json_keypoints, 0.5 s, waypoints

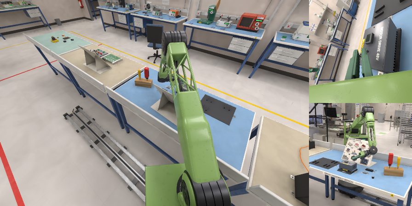R 947 -181 127, 4 -94 -35, -78 19 -59, 8. Base. Camera 19 189 852, 67 -5 -74, -8 -100 0
{"arm": {"points": [942.3, -68.7, 168.8, 957.7, -183.6, 135.0, 936.1, -178.4, 118.7]}, "base": [0.0, 0.0, 0.000]}

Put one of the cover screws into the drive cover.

{"arm": {"points": [964.8, -57.4, 145.1, 979.6, -175.3, 125.5, 959.5, -175.6, 122.7]}, "base": [-0.1, -0.1, 0.000]}
